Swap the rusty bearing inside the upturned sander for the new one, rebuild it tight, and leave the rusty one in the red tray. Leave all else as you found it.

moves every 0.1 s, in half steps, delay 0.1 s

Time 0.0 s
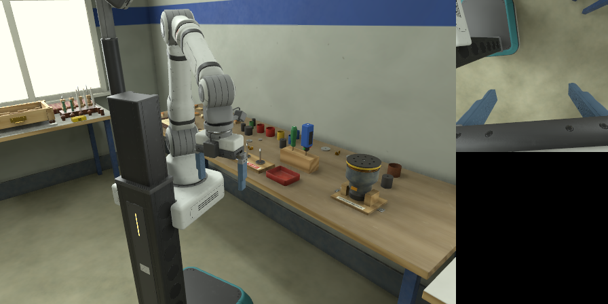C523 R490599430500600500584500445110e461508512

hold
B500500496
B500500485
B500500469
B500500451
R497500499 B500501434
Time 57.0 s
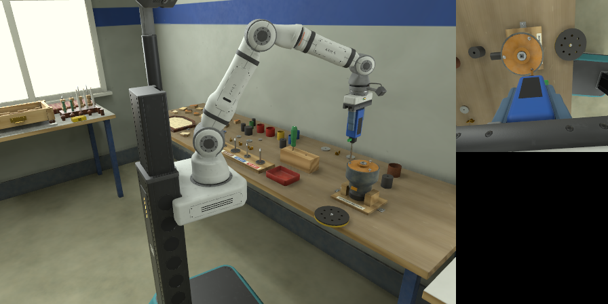C523 R614605538501600499420500440042e525517534

hold
hold
hold
hold
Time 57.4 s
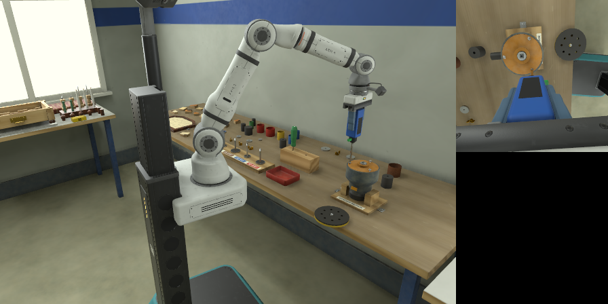C523 R614605538501600499420500440042e525517534

hold
hold
hold
R502518499
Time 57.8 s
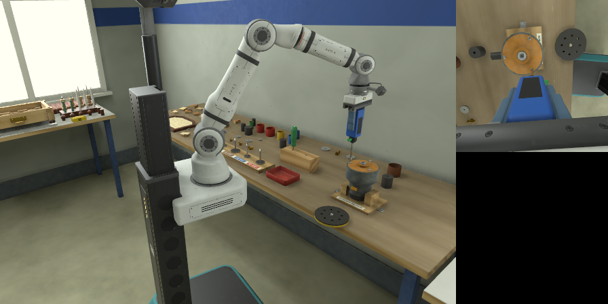C523 R614605538501600499420500440042e525517534

hold
hold
hold
R501516497
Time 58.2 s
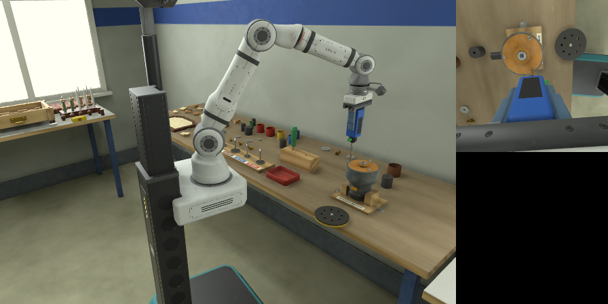C523 R614605538501600499420500440042e525517534

R502514499
hold
hold
hold
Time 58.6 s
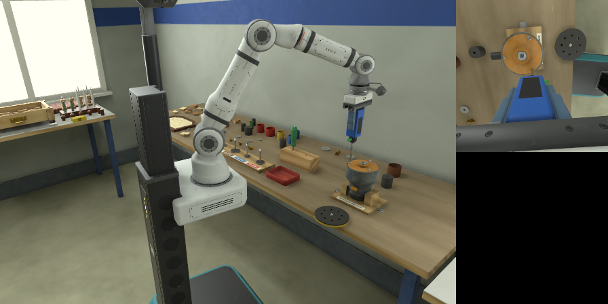C523 R614605538501600499420500440042e525517534

hold
R500494500
R499470503
R492444520
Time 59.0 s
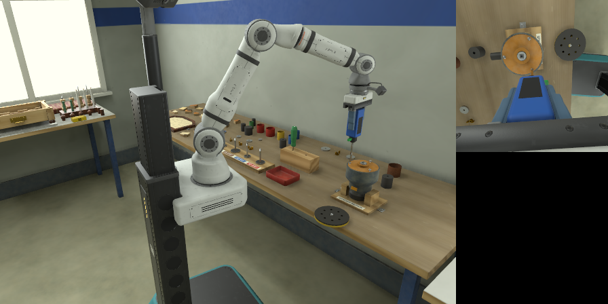C523 R615603538500600499420500440042e524517535

R481434543
R471452578
R464474606
R458482619
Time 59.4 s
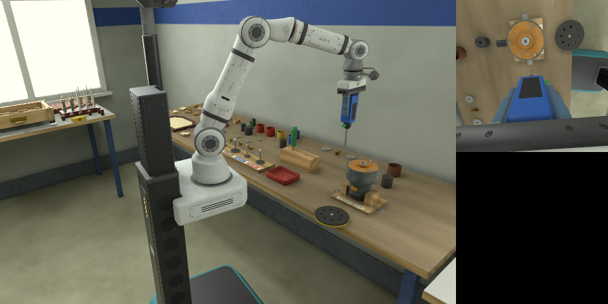C523 R609593554501600498420500440042e518514539

R455484622
R455486622
R455488622
R455492622
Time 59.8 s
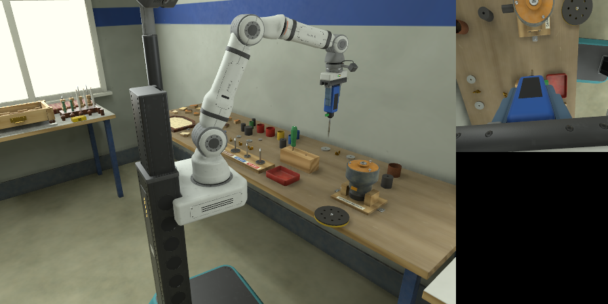C523 R600590580501600498420500440042e514513547

R456496622
R459510619503500501500
R462528609
R473562578
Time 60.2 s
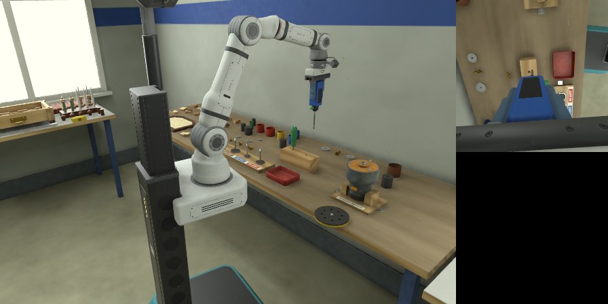C523 R591592605501600498420500440042e514515556

R485594546
R494614519
R499614504
R499590498
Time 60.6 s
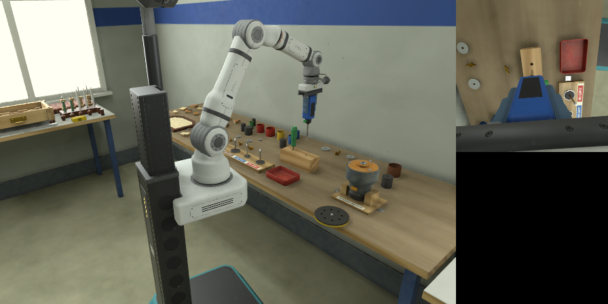C523 R589615611501600499420500440042e519519562

R501560497
R499528498
hold
R500496500
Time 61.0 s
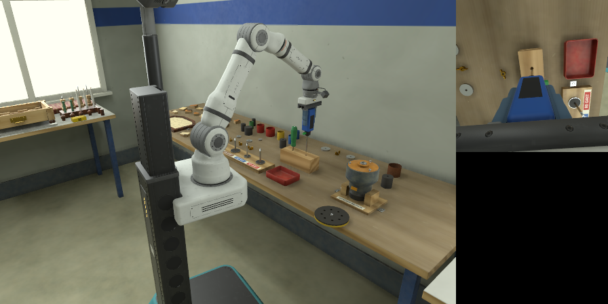C523 R589624611501600499420500440042e521521564

hold
R500500500
R500510500
R502520499
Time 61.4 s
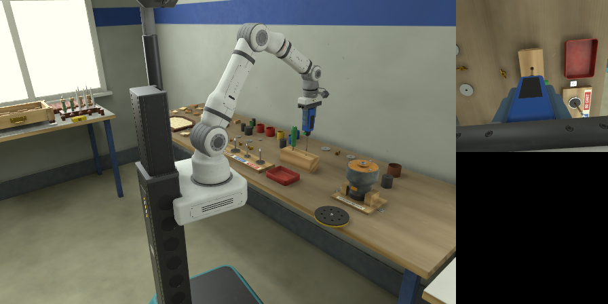C523 R589624611501600499420500440042e522521564

R502528499
R500536500
R500552500
R500564500
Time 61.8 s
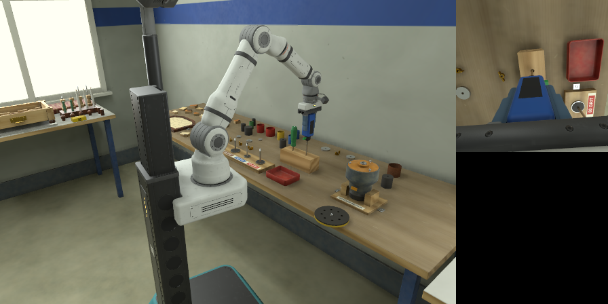C523 R589633611501600499420500440042e525524566

R500558500
R500540500
R500520500
hold
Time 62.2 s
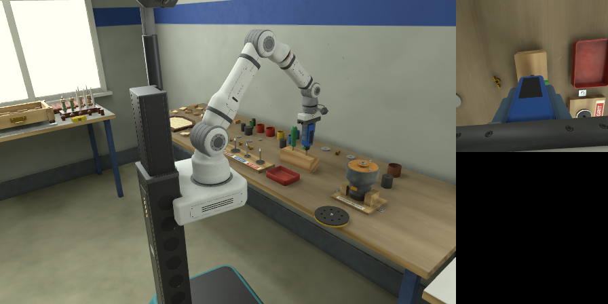C523 R589643611500600499420500440042e529527569

hold
hold
R500498500500500500516
hold
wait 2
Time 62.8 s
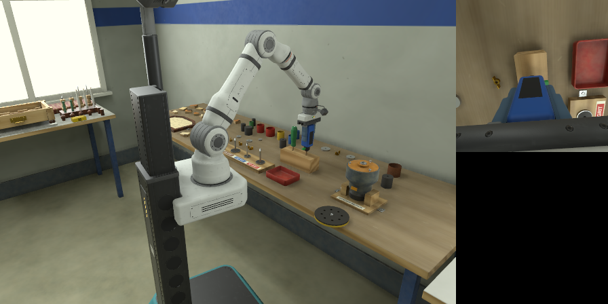C523 R589643611500600499420499440049e529527569

hold
hold
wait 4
R499502498
hold
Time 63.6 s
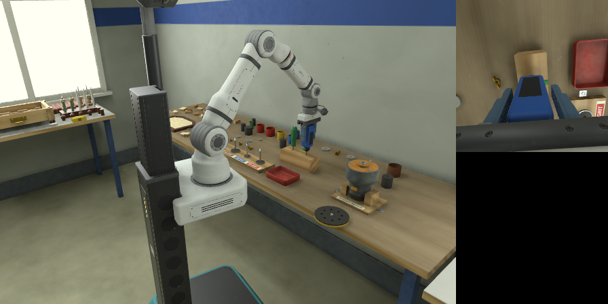C523 R589643611500600499420500440058e529527569

hold
hold
R498478501
R498452501
R498418501
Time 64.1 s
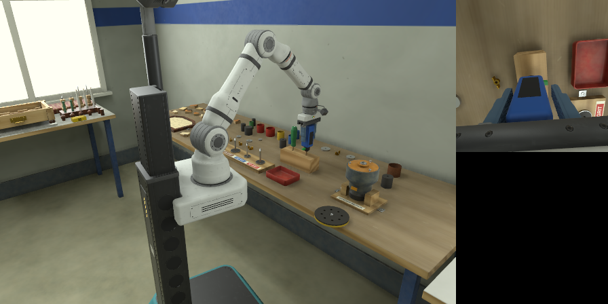C523 R589640611500600499420500440058e527525567

R501396497500500500492
R504400488
R510424473500502500500
R527458444500506500500
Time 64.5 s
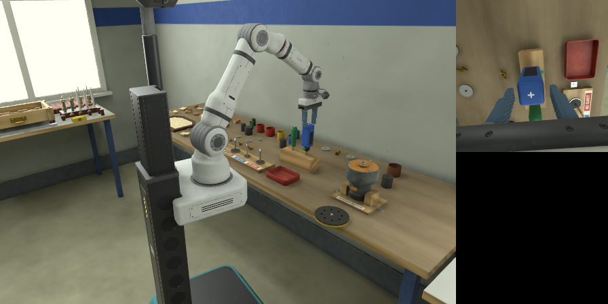C523 R590620610501600499420500440050e520519561

R541486413500508500500
R553502392500510500500
R554506385500512500500
R556510382500514500500
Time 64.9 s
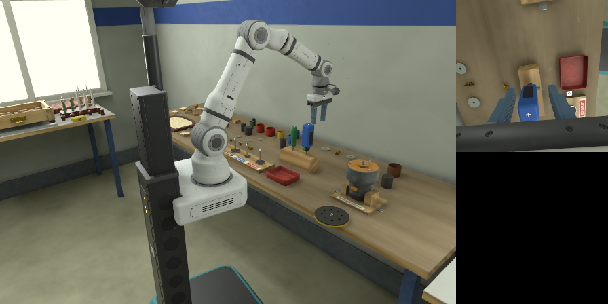C523 R599617590501600499416500445050e523518553

R555514381500514500500
R556520382500518500500
R554524385500520500500
R554528385497520499500
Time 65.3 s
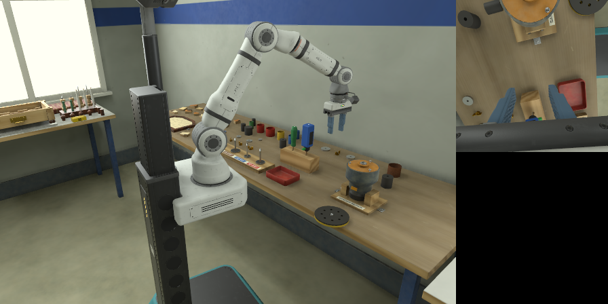C523 R610621565500600500410500456050e530521544

R554530385497522499500
R551530393500522500500
R546528403500518500500
R531530434500512500500
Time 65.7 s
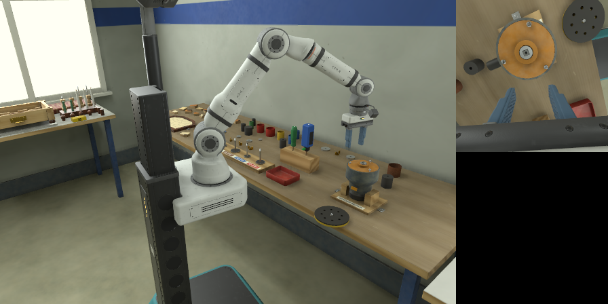C523 R621627541500600500404500471050e539526535

R515532465499506498500
R506522487
hold
hold
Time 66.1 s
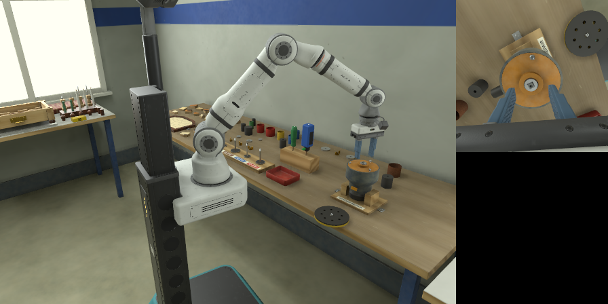C523 R625633534500600500403500474050e542529533

hold
hold
hold
R501516502
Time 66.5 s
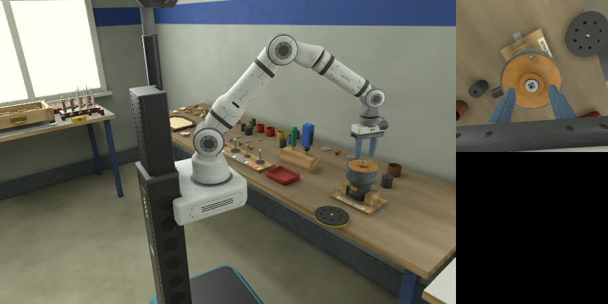C523 R625632534500600500403500474050e542529533

R501534502
R501544502
R500538500
R500522500
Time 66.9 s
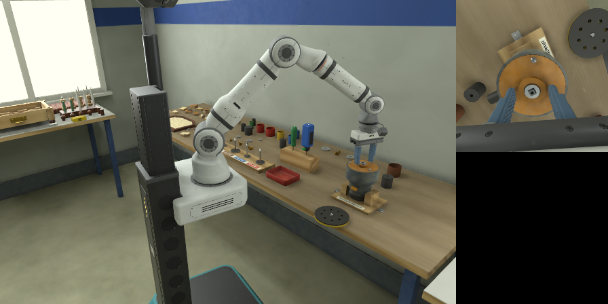C523 R625640534500600500403500474050e545531533

hold
R500500500
R500500500500502500496
hold
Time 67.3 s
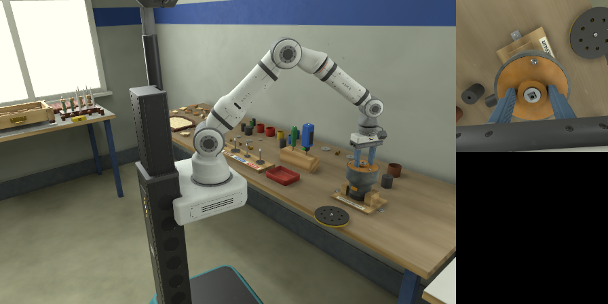C523 R625641534500600500403500475050e546532533

hold
R499498498500500500496
hold
R500500500500500500496
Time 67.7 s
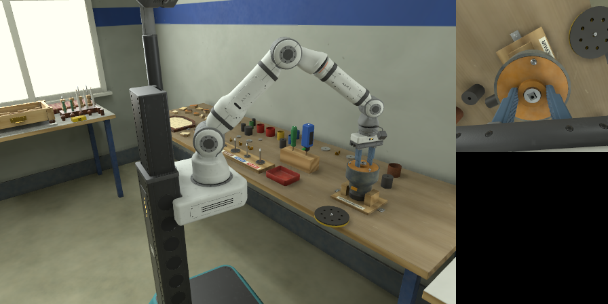C523 R625641534500600500403500475042e546532533

R498500501
R498500501500500500496
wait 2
R500498500
hold
